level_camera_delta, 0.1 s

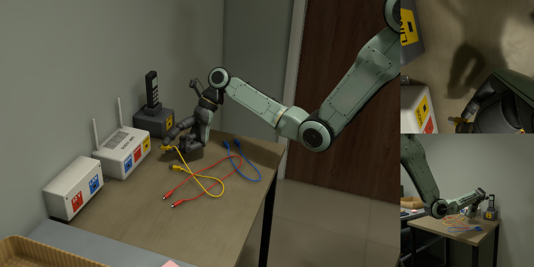R -97 762 1139, -83 26 -50, 29 96 1, 0, tips 22 43 149, 22 69 150, 8 54 75, -13 52 68. Base. Camera 1608, 0 53 85, 100 0 0

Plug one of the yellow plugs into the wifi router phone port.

R495506512488501503500t502517494i503483494m500500500r500500500 B500500500
